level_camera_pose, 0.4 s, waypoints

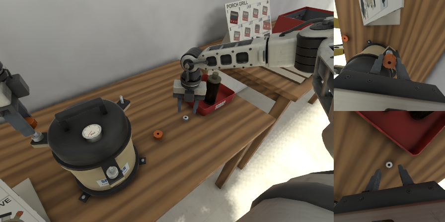R 79 448 461, 0 100 0, 99 0 -12, 48. L -322 287 245, 0 100 0, -54 0 84, 34. Base. Camera 507, 0 70 71, 100 0 0
R520612365500600500599500488048 L419572311500600500446500584034 B500500500

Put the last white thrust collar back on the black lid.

R519621365 L419577311500600500446500584000
